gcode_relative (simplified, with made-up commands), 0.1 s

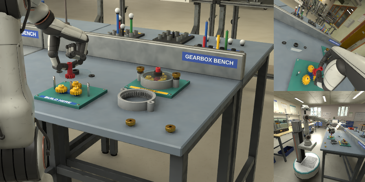R 501 255 94, 5 -1 -100, 95 -30 5, 2, tips 24 49 154, 26 81 156, 9 64 89, -15 61 79, -31 59 72. Base. Camera -458 -687 536, 76 53 -36, 57 -82 0

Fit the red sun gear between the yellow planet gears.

G91 G1 X-0.2 Y0.4 Z-0.9 A0.4 B0.0 C1.3 S0.0
